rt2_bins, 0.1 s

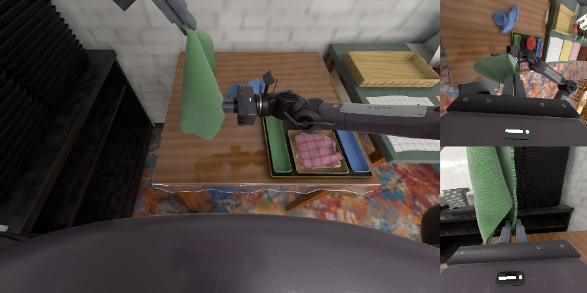R 474 23 874, 0 100 0, 100 0 -1, 9. L 454 57 1096, 13 -53 -84, -4 -85 53, 3. Base. Head 0 60. Camera 122 0 1250, 50 0 -87, 0 -100 0

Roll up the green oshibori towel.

0 128 128 128 128 128 128 241 128 128 128 128 128 128 246 128 128 128 128 128
